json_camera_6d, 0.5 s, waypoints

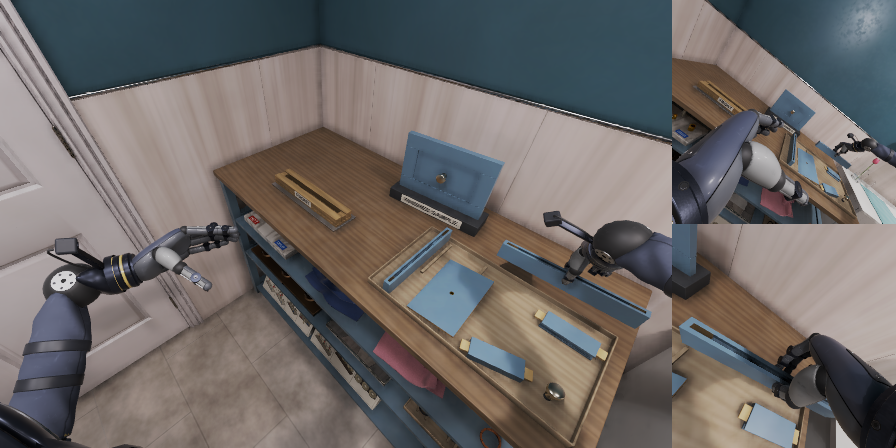R 527 116 667, 0 73 69, 74 -47 49, 14, tips 15 31 124, 24 59 126, 7 60 125, -10 41 57, -22 41 52. L -211 58 536, 97 24 3, -17 76 -63, 96, tips 15 12 123, 21 -106 124, 4 -106 125, -13 -107 122, -28 -104 102. Base. Head 16 43. Camera 667, 0 -73 -68
{"right": {"position": [0.527, 0.116, 0.667], "rotation": [-0.678, -0.503, 0.537, 0.735, -0.466, 0.492], "gripper": 0.014, "thumb": [0.015, 0.031, 0.124], "index": [0.024, 0.059, 0.126], "middle": [0.007, 0.060, 0.125], "ring": [-0.010, 0.041, 0.057], "little": [-0.022, 0.041, 0.052]}, "left": {"position": [-0.211, 0.058, 0.536], "rotation": [0.174, -0.608, -0.775, -0.166, 0.757, -0.632], "gripper": 0.096, "thumb": [0.015, 0.012, 0.123], "index": [0.021, -0.106, 0.124], "middle": [0.004, -0.106, 0.125], "ring": [-0.013, -0.107, 0.122], "little": [-0.028, -0.104, 0.102]}, "base": [0.000, 0.000, 0.000], "head": [0.281, 0.752]}

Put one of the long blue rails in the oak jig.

{"right": {"position": [0.527, 0.116, 0.667], "rotation": [-0.678, -0.503, 0.537, 0.735, -0.465, 0.493], "gripper": 0.000, "thumb": [0.018, 0.051, 0.118], "index": [0.022, 0.048, 0.122], "middle": [0.005, 0.052, 0.121], "ring": [-0.010, 0.044, 0.055], "little": [-0.021, 0.041, 0.051]}, "left": {"position": [-0.211, 0.058, 0.536], "rotation": [0.174, -0.608, -0.775, -0.166, 0.758, -0.631], "gripper": 0.096, "thumb": [0.015, 0.012, 0.123], "index": [0.021, -0.106, 0.124], "middle": [0.004, -0.106, 0.125], "ring": [-0.013, -0.107, 0.122], "little": [-0.028, -0.104, 0.102]}, "base": [0.000, 0.000, 0.043], "head": [0.282, 0.752]}
